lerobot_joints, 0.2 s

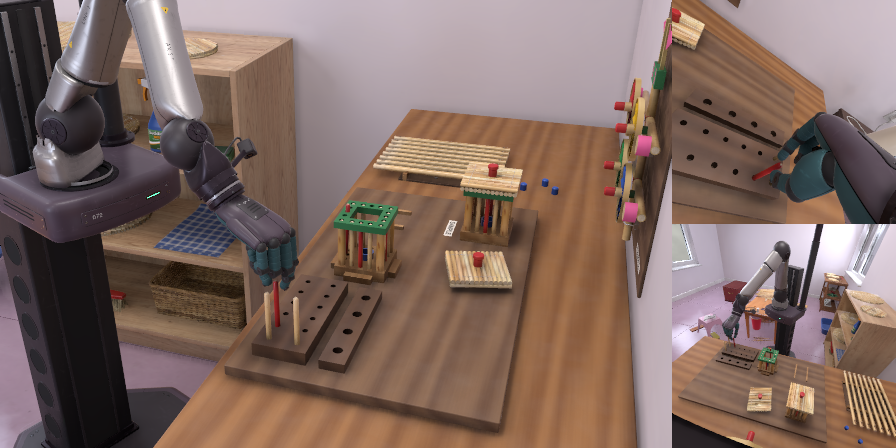R joints -28 28 -38 116 -82 -25 79, 551 14 124, 9 2 -100, 98 20 9, 6, tips 15 32 124, 15 62 126, 6 43 74, -10 40 66, -21 39 60. Torso joints 671. Base. Camera 1224 -633 684, -58 68 -45, 76 65 0
{"j1.pos": -27.8, "j2.pos": 28.2, "j3.pos": -38.1, "j4.pos": 116.4, "j5.pos": -81.7, "j6.pos": -24.9, "j7.pos": 79.2, "grip.pos": 6, "thumb_x.pos": 15.2, "thumb_y.pos": 32.1, "thumb_z.pos": 124.3, "index_x.pos": 15.5, "index_y.pos": 62.1, "index_z.pos": 125.8, "middle_x.pos": 6.2, "middle_y.pos": 43.3, "middle_z.pos": 74.0, "ring_x.pos": -9.8, "ring_y.pos": 40.0, "ring_z.pos": 65.8, "little_x.pos": -21.0, "little_y.pos": 38.8, "little_z.pos": 59.9, "t1.pos": 671.4, "forward.pos": 0.0, "left.pos": 0.0, "turn_left.pos": 0.0}

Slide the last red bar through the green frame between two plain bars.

{"j1.pos": -27.8, "j2.pos": 28.3, "j3.pos": -38.1, "j4.pos": 116.4, "j5.pos": -81.6, "j6.pos": -24.9, "j7.pos": 79.1, "grip.pos": 0, "thumb_x.pos": 15.2, "thumb_y.pos": 37.1, "thumb_z.pos": 124.3, "index_x.pos": 16.5, "index_y.pos": 56.1, "index_z.pos": 125.8, "middle_x.pos": 6.1, "middle_y.pos": 43.4, "middle_z.pos": 74.1, "ring_x.pos": -9.9, "ring_y.pos": 39.7, "ring_z.pos": 65.1, "little_x.pos": -20.7, "little_y.pos": 38.7, "little_z.pos": 60.0, "t1.pos": 671.5, "forward.pos": -0.2, "left.pos": 0.1, "turn_left.pos": 0.0}
